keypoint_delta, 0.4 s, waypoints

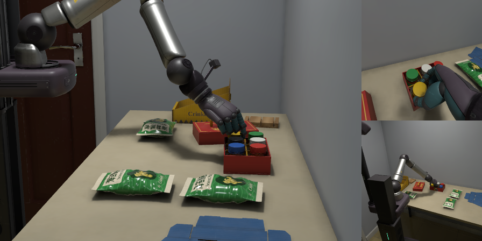R 157 388 1411, 37 88 30, 64 0 -77, 27, tips 15 16 125, 15 72 125, 6 45 63, -10 43 56, -22 42 51. Base. Camera 458, 0 24 97, 100 0 0

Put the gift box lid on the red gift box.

R499453511490499512510499488t500490500i500514500m500499508r500498506l500498504 B500500500
